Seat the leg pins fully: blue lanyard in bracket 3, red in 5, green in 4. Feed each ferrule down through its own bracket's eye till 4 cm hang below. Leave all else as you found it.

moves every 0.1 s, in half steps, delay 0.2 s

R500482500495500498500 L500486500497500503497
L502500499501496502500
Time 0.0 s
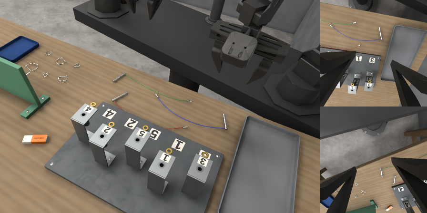C549 R490597433499600501581501441066 L549589350501600500580500441066

L506524499506490499490
L513556499515478494500
L522588495523468488492
L531612495528458484500
L540626496531454482493
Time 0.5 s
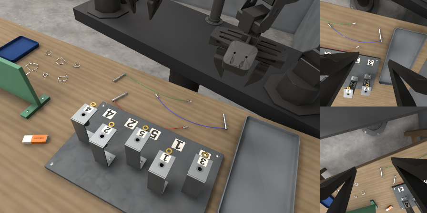C549 R490597433500600501581501441066 L551597350505600509587500450047

L540632498533450479500
L537632499533448479496
L529618501529454481500
L522596501524462485500
L513564501516474491500
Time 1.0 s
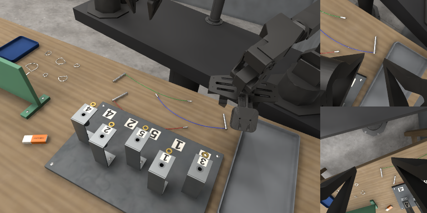C549 R490597433500600501581501441066 L558622350512594531598494480036

hold
L504514500504492498500
L502504499
L500502500500498500491
L500512504
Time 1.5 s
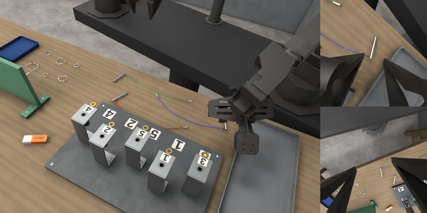C549 R490597433499600501581501441066 L560628350512592537599492487036

L501528513500500500492
L503548518
L504560520
L504560514
L501550508
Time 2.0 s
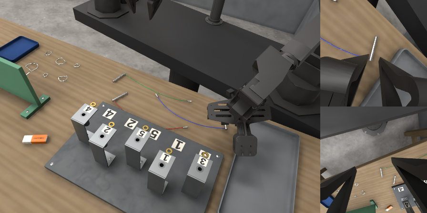C549 R490597433499600501581501441066 L560635352513592537599491488019

L500534504
L499520503
L499508503500500500481
L499508503
hold
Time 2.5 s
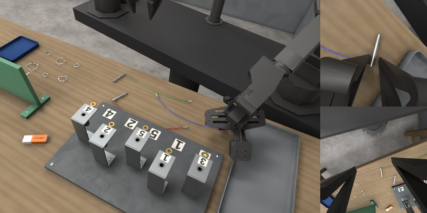C549 R490597433499600501581501441066 L560640352512592537599492488007

hold
hold
L499490498498502501500
L494462492495500504500
L493442490493500505500
L491428489
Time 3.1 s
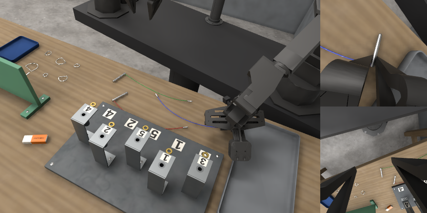C549 R490597433499600501581501441066 L560640352512592537599492488007

L488428488
hold
hold
hold
hold
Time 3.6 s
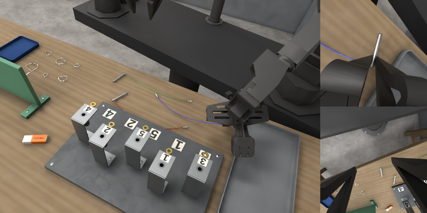C549 R490597433499600501581501441066 L560634352513592537599491488007

hold
L492466492493500509500
L496456491496504517500
L502438490498508527500
L508402488502516545500
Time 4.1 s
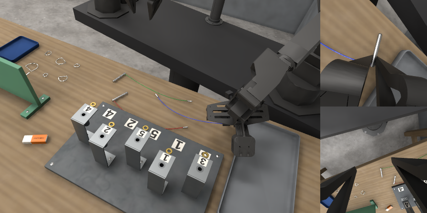C549 R490597433499600501581501441066 L560634352513592537599491488007

L512366486502524560500
L512334477496530576500
L513320470489534585500
L516326471481538589500
L517340473472538591500
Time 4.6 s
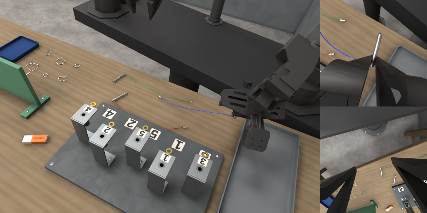C549 R490597433499600501581501441066 L561617349489591540593523473007

L512368471459536592500
L508398468449530589500
L507430466439524585500
L507448466430516580500
L508454464421508573500
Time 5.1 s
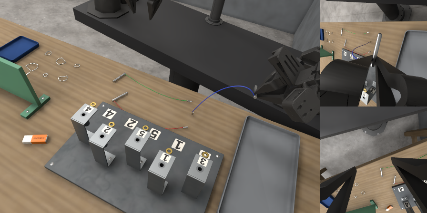C549 R490597433499600501581501441066 L564593342444577530550561439007

L512456462413500566500
L513458460408490555500
L510464457408484544500
L492488447419480530500
L470514436434478518500
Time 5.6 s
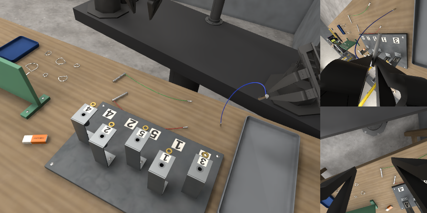C549 R490597433499600501581501441066 L565589336417556500525538411007

L443530422449480509500
L417540414462484503500
L401544407474488500500
L394534404480490500500
L397524412485490500500
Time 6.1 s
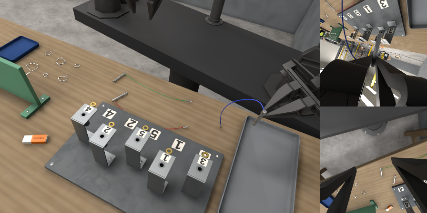C549 R490597433499600501581501441066 L556593322414541471533502406007

L407516425489492500500
L427506447
L448496466
L467490479
hold
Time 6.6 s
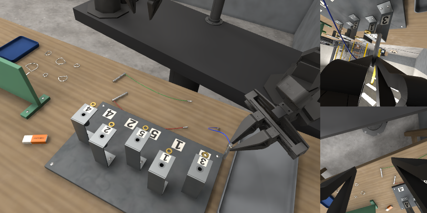C549 R490597433499600501581501441066 L539600308416540463537494407007

hold
hold
hold
hold
hold
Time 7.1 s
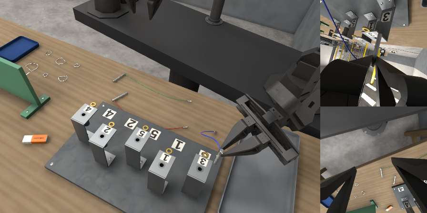C549 R490597433499600501581501441066 L537600307416540463538494408007

hold
hold
hold
hold
hold
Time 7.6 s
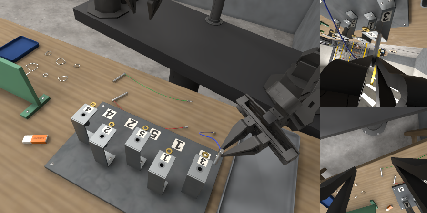C549 R490597433499600501581501441066 L537600307416540463538494408007

hold
hold
L496484495
hold
L492484492
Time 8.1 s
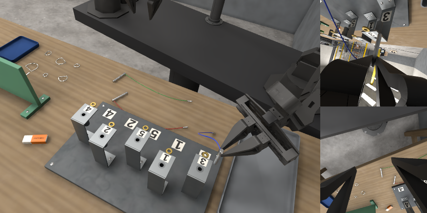C549 R490597433499600501581501441066 L537600307416540463538494408007

L485486491
L473486488
L459480485497498503500
L454476485496498506500
L454476485
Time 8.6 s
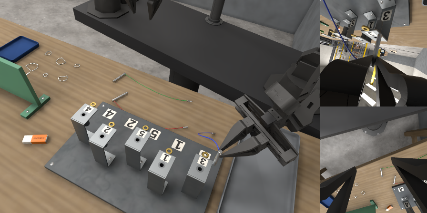C549 R490597433499600501581501441066 L535600306416540463538494408007

L465484489
L478496494497502503500
L488500498
L494498501
L494492501499502503500
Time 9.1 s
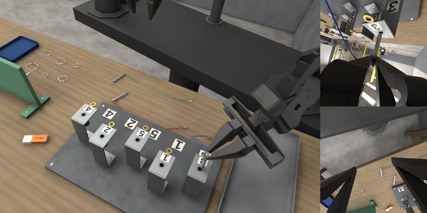C549 R490597433499600501581501441066 L529601305416539463538493408007

hold
hold
hold
hold
hold
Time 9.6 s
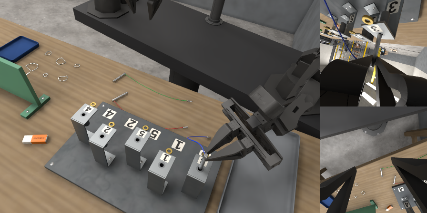C549 R490597433499600501581501441066 L529601305416539463538493408007

hold
L497462499493500505500
L498442496491500508500
L499458494494500507500
L499480494497500503500
